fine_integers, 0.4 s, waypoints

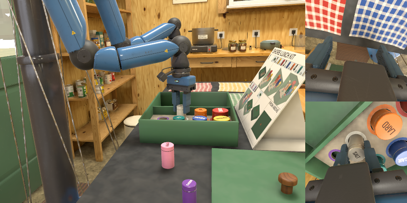R 466 -58 75, 0 0 -100, 86 -50 0, 33. L 387 468 156, 0 0 -100, 0 -100 0, 94. Base. Camera 550 -953 357, -20 94 -27, 98 19 -5
46648,-5791,7488,27210,15660,-65,3301,38730,46815,15646,-31412,10,7,9400,0,0,0

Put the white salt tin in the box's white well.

46683,-5781,6157,27209,15659,-47,2741,38733,46815,15643,-31412,10,5,9400,-8,-39,-1
